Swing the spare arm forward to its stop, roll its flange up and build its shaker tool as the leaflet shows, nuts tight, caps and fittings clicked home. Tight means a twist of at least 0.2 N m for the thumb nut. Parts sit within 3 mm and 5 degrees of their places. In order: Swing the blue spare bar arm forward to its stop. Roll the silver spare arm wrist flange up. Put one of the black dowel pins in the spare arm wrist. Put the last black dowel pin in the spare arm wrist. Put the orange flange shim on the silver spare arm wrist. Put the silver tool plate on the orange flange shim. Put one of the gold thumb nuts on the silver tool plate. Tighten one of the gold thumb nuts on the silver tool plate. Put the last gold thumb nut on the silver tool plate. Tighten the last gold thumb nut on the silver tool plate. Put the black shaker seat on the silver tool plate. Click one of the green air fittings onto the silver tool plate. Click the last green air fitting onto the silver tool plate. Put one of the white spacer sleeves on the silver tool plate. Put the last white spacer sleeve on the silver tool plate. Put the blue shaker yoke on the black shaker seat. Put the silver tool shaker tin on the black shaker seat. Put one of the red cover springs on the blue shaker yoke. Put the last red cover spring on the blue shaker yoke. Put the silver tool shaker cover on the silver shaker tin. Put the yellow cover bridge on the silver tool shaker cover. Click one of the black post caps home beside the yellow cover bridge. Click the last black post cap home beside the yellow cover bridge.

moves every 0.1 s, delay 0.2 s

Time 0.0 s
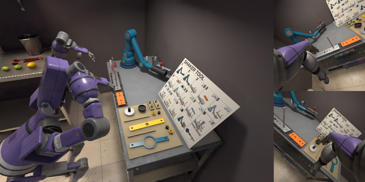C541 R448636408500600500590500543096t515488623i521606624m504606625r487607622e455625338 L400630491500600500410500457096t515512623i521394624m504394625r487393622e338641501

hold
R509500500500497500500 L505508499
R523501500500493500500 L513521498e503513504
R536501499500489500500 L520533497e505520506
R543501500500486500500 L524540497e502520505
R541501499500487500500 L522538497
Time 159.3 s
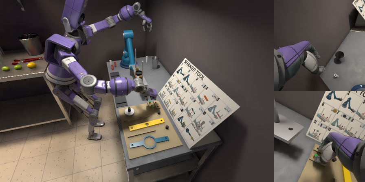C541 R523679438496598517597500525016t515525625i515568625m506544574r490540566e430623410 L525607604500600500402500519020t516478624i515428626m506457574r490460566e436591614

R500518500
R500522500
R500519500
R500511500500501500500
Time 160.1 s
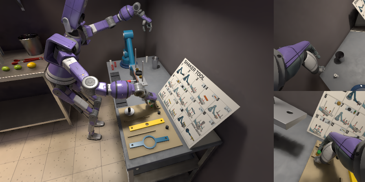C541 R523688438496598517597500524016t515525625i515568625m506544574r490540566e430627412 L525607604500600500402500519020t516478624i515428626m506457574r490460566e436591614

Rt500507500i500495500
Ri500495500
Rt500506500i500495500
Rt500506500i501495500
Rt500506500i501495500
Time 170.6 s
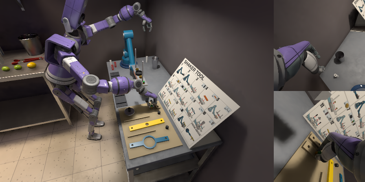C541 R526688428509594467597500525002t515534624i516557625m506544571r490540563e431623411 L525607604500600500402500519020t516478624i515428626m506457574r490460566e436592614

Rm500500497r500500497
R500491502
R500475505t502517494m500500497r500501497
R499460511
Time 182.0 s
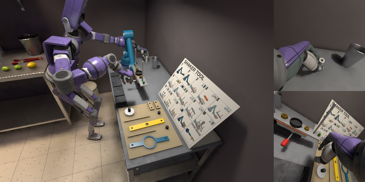C541 R482650451500600500600500507016t515525624i515568626m506543574r490540566e409603391 L527683611535571438413500451008t515472624i516441625m506457574r490460565e417632620

Lt501487496i501511496m500500497r500500497
Lt502488497m500500497
Lm500500497r500500497
Li502512496m500500497r500500497
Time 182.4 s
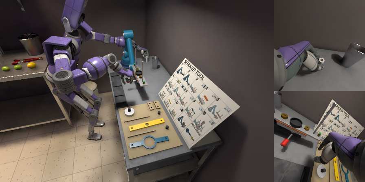C541 R482650451500600500600500507016t515525624i515568626m506543574r490540566e409603391 L527683611535571438413500451006t514470624i516441626m506456569r490459561e417632620

hold
L500491500m500500497r500499497
L499476499
L498461500m500500497
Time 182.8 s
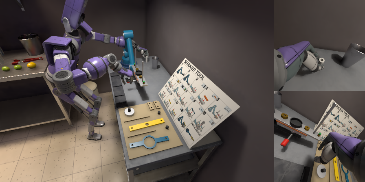C541 R482650451500600500600500507016t515525624i515568626m506543574r490540566e409603391 L527682611535571438413500451007t515470624i516441626m506456566r490459558e417631620

L497453499r500499499
L497447499
L496448498m500499499r500498499
L496447498
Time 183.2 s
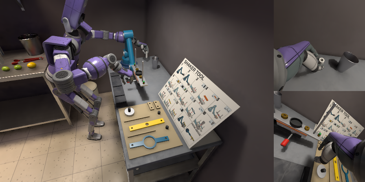C541 R482650451500600500600500507016t515525624i515568626m506543574r490540566e409603391 L526663611535571439413500451007t515470624i516441626m506456564r490458556e413622627

L496446498e495478508
L496447499e498480506
L496448499e500483504
L496447497e500483503
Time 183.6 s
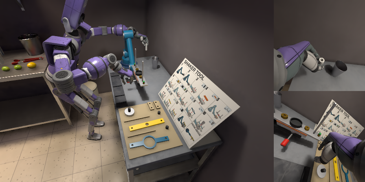C541 R482650451500600500600500507016t515525624i515568626m506543574r490540566e409603391 L524641610535571439413500451007t515470624i516441626m506455563r490456555e411613630

L496446495
L494451489
L491457477
L488462467
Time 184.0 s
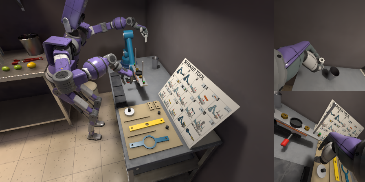C541 R482650451500600499600500507016t515525624i515568626m506543574r490540566e409603391 L522619608535571439413500451007t515470624i516441626m506455563r490456555e411607631

L486468461
L486472459
L485473457t503488497
L483475457
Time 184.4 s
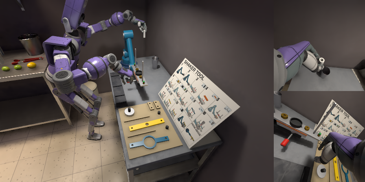C541 R482650451500600499600500507016t515525624i515568626m506543574r490540566e409603391 L516604592535571439413500450007t515470624i516441626m506455563r490456555e413603631

L480476457
L480482462e505492498
L481486469e503492499
L486492480e504497498
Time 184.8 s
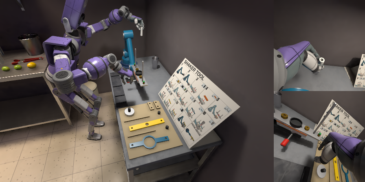C541 R482650451500600500600500507016t515525624i515568626m506543574r490540566e409603391 L508594575535571439413500450007t516470624i516441626m506455563r490456555e416600629

L494497491e502500499
L499499498
hold
hold
